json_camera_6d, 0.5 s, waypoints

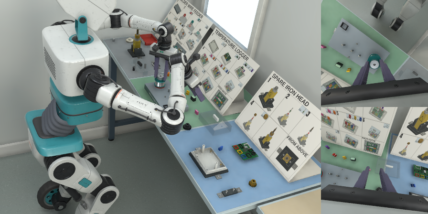R 176 -52 1889, 40 54 74, 51 54 -67, 39. L 1 -156 2083, -9 81 58, -92 -30 26, 39. Base. Camera 1172, 9 -81 -58
{"right": {"position": [0.176, -0.052, 1.889], "rotation": [0.763, -0.644, 0.057, 0.506, 0.540, -0.673], "gripper": 0.039}, "left": {"position": [0.001, -0.156, 2.083], "rotation": [-0.384, 0.512, -0.769, -0.919, -0.297, 0.261], "gripper": 0.039}, "base": [0.000, 0.000, 0.000]}

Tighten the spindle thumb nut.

{"right": {"position": [0.176, -0.052, 1.889], "rotation": [0.763, -0.644, 0.057, 0.506, 0.540, -0.673], "gripper": 0.039}, "left": {"position": [0.001, -0.156, 2.083], "rotation": [0.705, 0.466, -0.534, -0.703, 0.362, -0.612], "gripper": 0.039}, "base": [0.000, 0.000, 0.000]}
